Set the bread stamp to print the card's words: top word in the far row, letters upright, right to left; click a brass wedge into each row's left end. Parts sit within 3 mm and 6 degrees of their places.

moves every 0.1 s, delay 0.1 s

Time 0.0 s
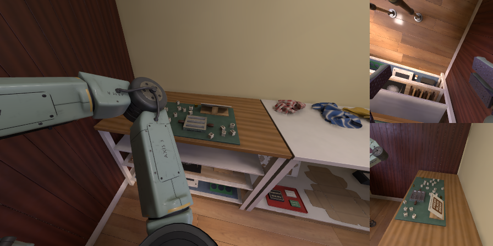C538 R419572255500600500401500488120e472539323

hold
B503501498
B511505493
B522510486
B533515479
B543519473
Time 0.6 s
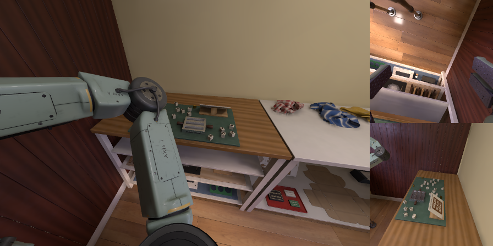C538 R419572255500600500401500488120e472539321

B551523468
B556525464
B559526461
B563527459
B563526460
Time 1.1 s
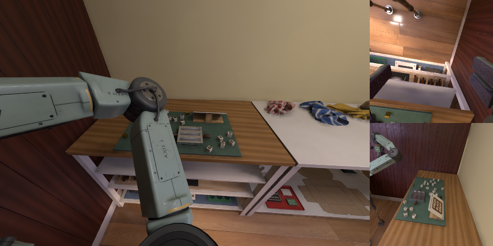C538 R419572255500600500401500488120e472539323

B559525462
B554523465
B547521470
B539518475
B528513481
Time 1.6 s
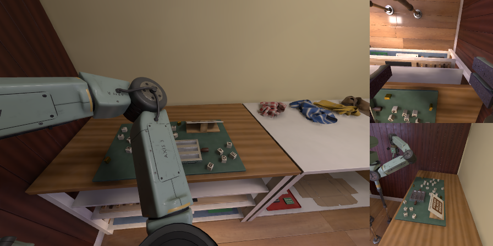C539 R419573255500600500401500488120e473539322

B518508488
hold
hold
hold
hold
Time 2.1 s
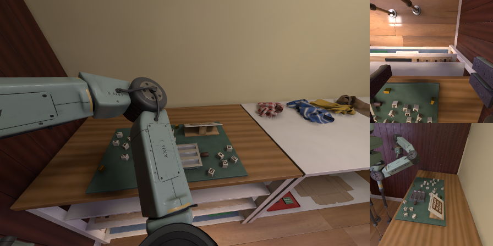C538 R419572255500600500401500488120e472539323

hold
hold
hold
R503501512500502500460
R506503526500505500460
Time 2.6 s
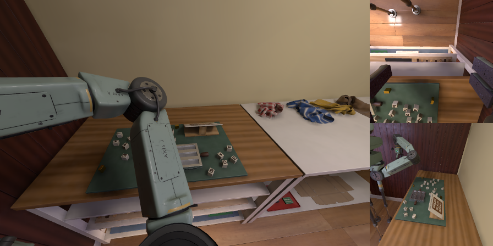C538 R419573257500600500401500489120e474540323

R509505542500509500460
R511507553500511500460
R513507560500512500460e553511512
R514507559500512500460e553505506
R514506560501512500460e551502501
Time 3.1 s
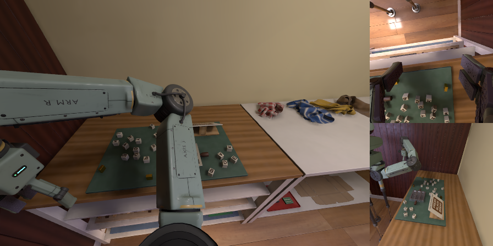C538 R425576284500600499400500508084e496546330

R513507558501512500460e546499497
R513507560501512500460e540502496
R513506559501512500466e532505497
R512507559501512500500e529498493
R512507559501512500500e525495492
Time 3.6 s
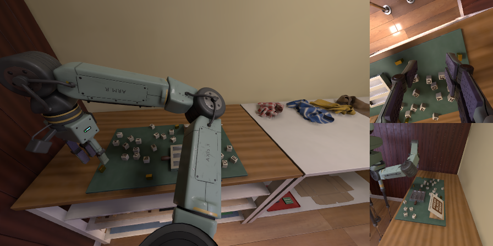C538 R431579311500600499404500527042e513548329

R513506560501512500500
R513507560501512500500
R513507561501512500500
R512507558501512500500
R510505548501510500500
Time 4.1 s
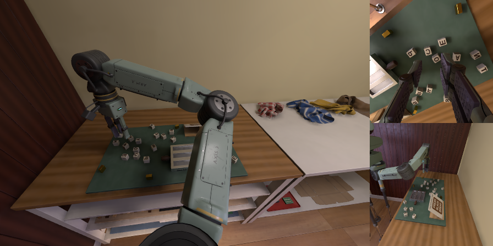C538 R438582343500600499412500548031e522550328

R507504535501507500500
R502502517
R500501506501501500500
hold
hold
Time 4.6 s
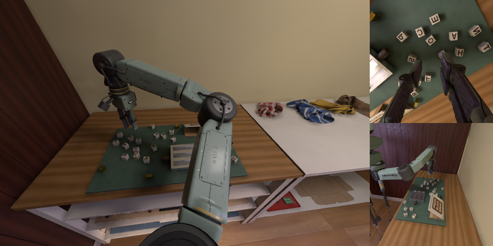C538 R441584355500600500416500555031e522551328

hold
hold
R499500499
hold
hold
hold
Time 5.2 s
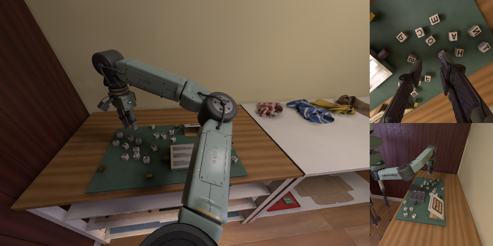C538 R441584355500600500416500555031e522551328

R503505504500510500500
R507511509500521500500
R513518515500533500500
R516523519500541500500
R517525521500546500500
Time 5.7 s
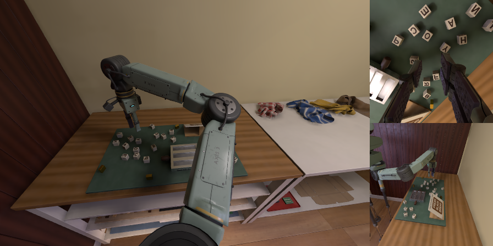C538 R445591360500600500447500585031e526552327

R518525521500547500500
R518525521500547500500
R518526521500548500500
R517526521500547500500
R517524520501545500500
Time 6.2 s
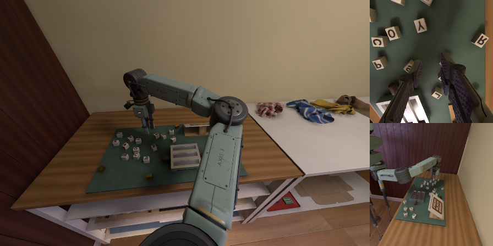C538 R454604371500600499530501595031e531554326

R514520516501537500500
R510514512501527500500
R505507506500515500500
hold
hold
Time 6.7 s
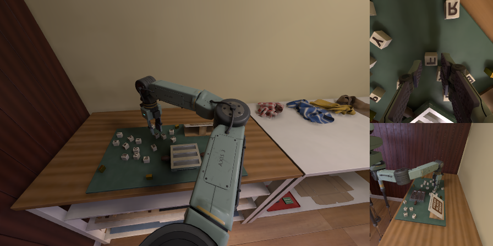C538 R459611377500600500567500574031e533555326

R499507500501499500500
R499513500501498500500
R500516500
R500514500
R500508500
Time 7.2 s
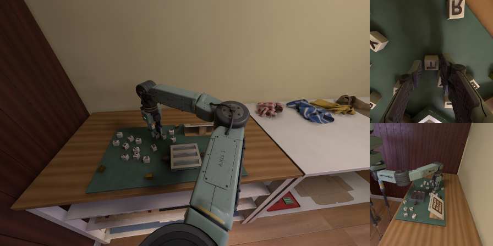C538 R459617377500600500565500576031e533558326

hold
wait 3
R501500500
hold
hold
hold
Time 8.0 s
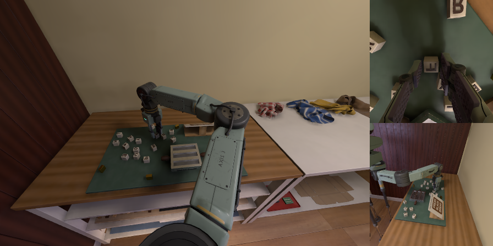C538 R459617377500600500565500576031e534558326

R500500500500500500469
hold
hold
hold
hold
hold
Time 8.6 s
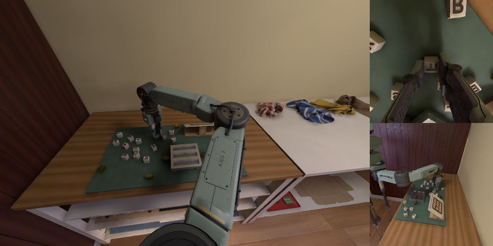C538 R459617377500600500565500576023e534558326

hold
hold
R500492500
R500477500
R506469497500497500500
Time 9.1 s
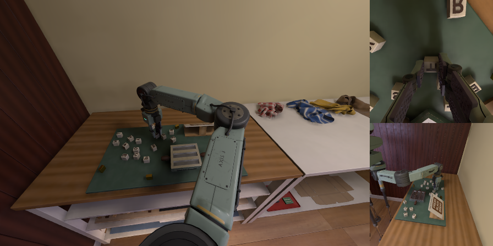C538 R459615377500600500565500576023e533556326

R518471492500492500500
R531479486499486500500
R540486481499481500500
R545491478499478500500
R548493477499477500500
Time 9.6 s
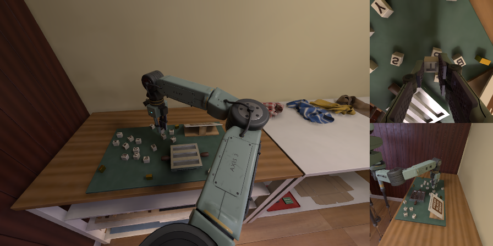C538 R473603370500600501547500589023e548553316

R549496478499477499500
R549498478499477499500
R549502477499477499500
R548505477499477500500
R542509480500480500500
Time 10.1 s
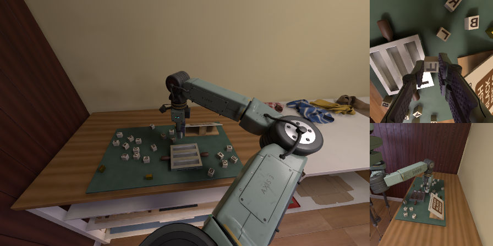C538 R498602358500600500507500600023e567558299

R530512485500486500500e519502472
R516511492499492499500e509493482
R507505497
hold
R500500500500500500500
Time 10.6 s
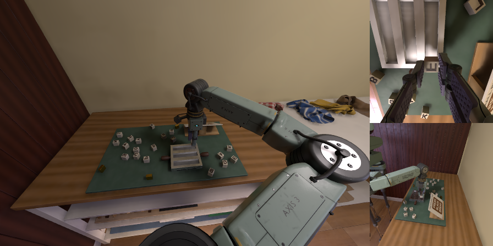C538 R509606353500600500488500599023e573558290

hold
R500504500
R500510500
R500514500
R501513501
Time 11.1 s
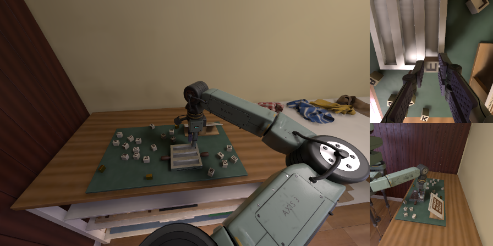C538 R509609353500600500488500599023e573559291

R501511501
R501509500
R501507500
R503503500
R503501500
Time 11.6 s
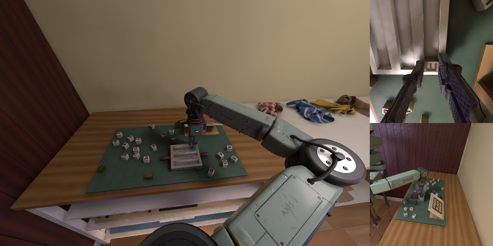C538 R510613353500600500488500599023e574561290

hold
hold
R501500500500500500510
R501500500500500500508
hold
hold
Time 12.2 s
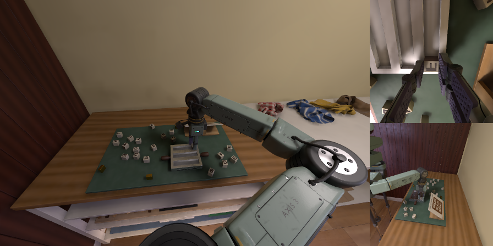C538 R510613353500600500488500599030e574562290

R500494500
R500483500
R494472504500496500500
R484466509500487500500
R474462515500478500500
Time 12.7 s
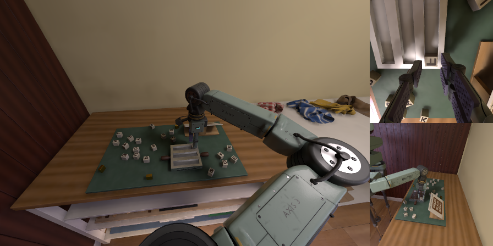C538 R509605354500600500484500599031e571557293

R468457518500473500500
R467455518500472500500
R465452519500471500500
R469458517500474500500
R476468513501480500500
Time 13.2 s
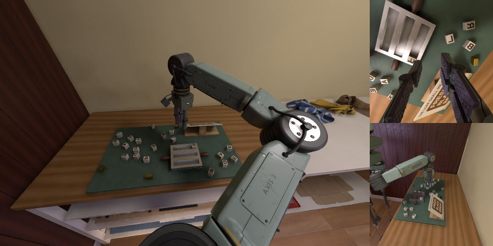C538 R494584362500600500443500582031e558550305

R485480508501487500500
R494491504
hold
R501501500500500500500
hold
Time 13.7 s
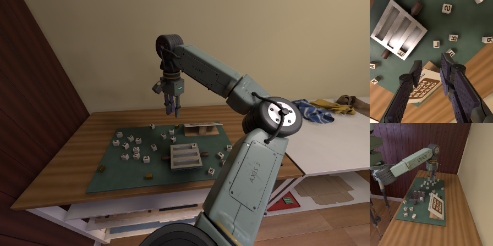C538 R487575366500600500428500569031e550546311

hold
R493512502
R486525505500502500500
R477541508500503500500
R472550510500504500500
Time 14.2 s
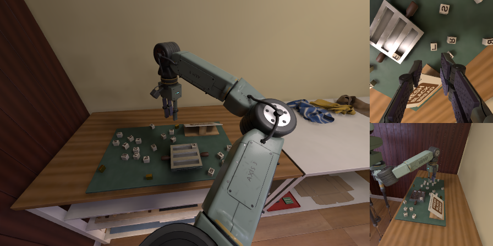C538 R482585368500600500429500571031e549550314

R469555510500504500500
R470553510501504500500
R475545508501503500500
R481532506501502500500
R490516503
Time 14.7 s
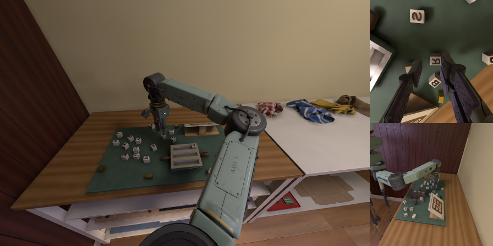C538 R469608372501600500433501574031e543559322

R497505501500501501500
hold
hold
hold
R500507500
R499514500500501500500
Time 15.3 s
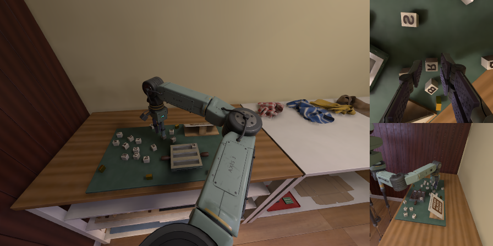C538 R467611373500600500434500575031e541562323

R499517500
R500515500
R501509500
hold
hold
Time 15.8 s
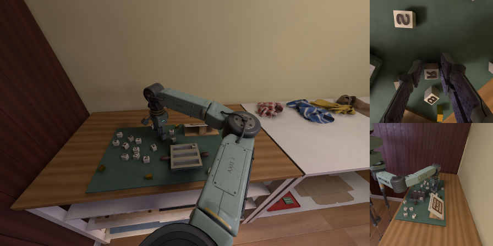C538 R467617373500600500435500576031e542564323

R500499500500500500469
hold
hold
hold
hold
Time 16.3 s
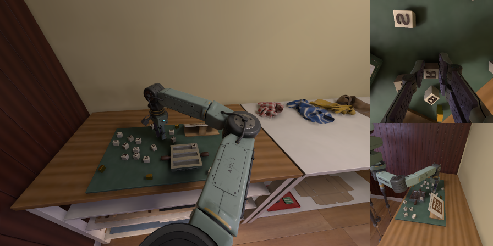C538 R467617373500600500435500576023e542564323

hold
hold
hold
R500498500
R500485500
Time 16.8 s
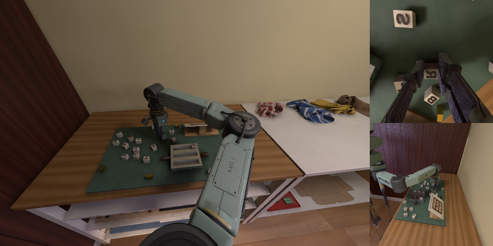C538 R467617373500600500435500576023e542564323

R502471499500501500500
R513467492500506500500
R527473483500513500500
R542480475500520500500
R551487469499525500500
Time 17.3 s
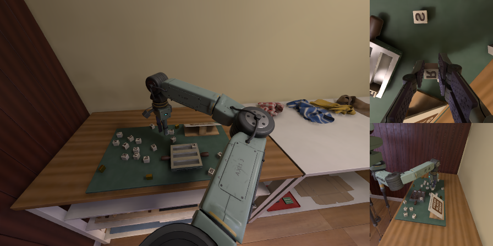C538 R477603367500600501449499586023e550557316

R554496467499527500500
R554503467499527500500
R542510474499521500500
R527514483499513499500
R512511492499506499500
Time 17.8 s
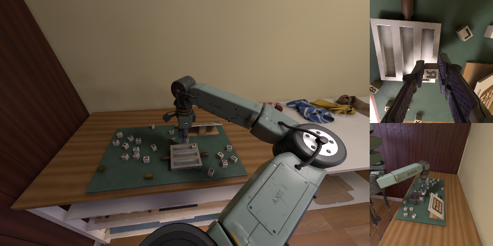C538 R500605353500600501485499599023e569557296

hold
hold
R500500500
R500501500
R501506501
R501512501
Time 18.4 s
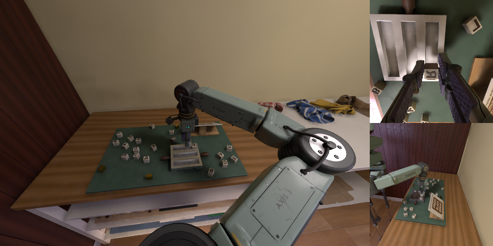C538 R501607352500600500487500599023e570557295

R501514500
R501513500
R501510500
R501508500
R502505500
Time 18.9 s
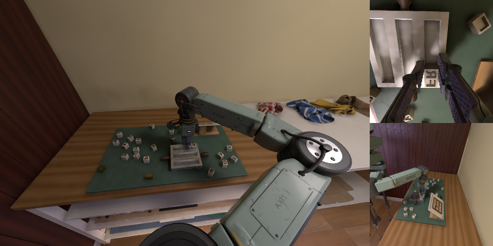C538 R502613352500600500487500599023e571560295

R503502501
hold
hold
R501500500500500500510
R501500500500500500508
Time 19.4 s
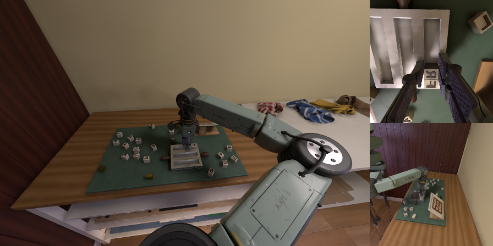C538 R502614352500600500487500599024e571561295

hold
hold
R500498500
R500489500
R498479500500499500500
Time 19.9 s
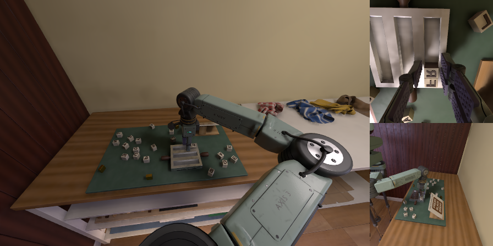C538 R502613352500600500487500599031e571561294

R484476497500492500500
R468481494500485499500
R453488491500478499500
R446494490500474500500
R442497489500472501500
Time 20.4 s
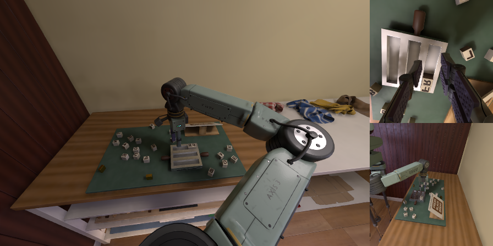C538 R488604349501600500464500593031e565556301

R440498488500471501500
R440500488500471500500
R442502489500472500500
R442504489500472500500
R441506488500472501500
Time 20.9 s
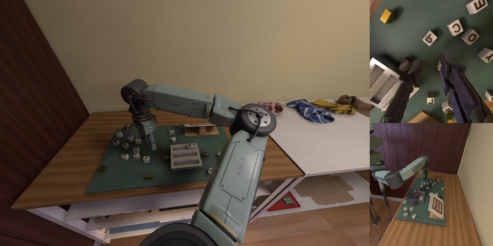C538 R454604343501600500419500558031e540556322

R442509489500473501500
R445511489500474501500
R456513491500479500500
R471514495500486500500
R486509498500493501500
